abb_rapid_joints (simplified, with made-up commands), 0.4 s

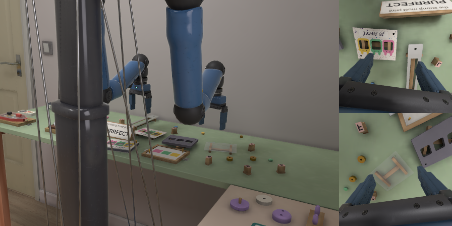R joints -19 9 105 0 -114 19, 453 -84 120, 0 0 -100, 0 100 0, 94. L joints 15 1 114 0 -115 -14, 417 303 119, 0 0 -100, 0 100 0, 94. Torso joints 738. Base. Camera -683 -836 516, 73 63 -25, 66 -75 3
T_ROB_R: MoveAbsJ [-19.4,8.5,105.5,0.0,-114.0,19.4], v10, fine, tool0;
T_ROB_R: g_MoveTo 94.0;
T_ROB_L: MoveAbsJ [14.5,1.2,114.2,0.0,-115.2,-14.4], v10, fine, tool0;
T_ROB_L: g_MoveTo 94.0;
Set_torso [737.6];
Set_base [0.0,0.0,0.0];

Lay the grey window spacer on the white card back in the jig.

T_ROB_R: MoveAbsJ [-19.8,8.4,104.8,0.0,-113.3,13.3], v20, fine, tool0;
T_ROB_R: g_MoveTo 84.0;
T_ROB_L: MoveAbsJ [12.3,0.1,114.6,0.0,-114.6,-17.8], v40, fine, tool0;
T_ROB_L: g_MoveTo 84.0;
Set_base [-0.2,-0.1,0.0];
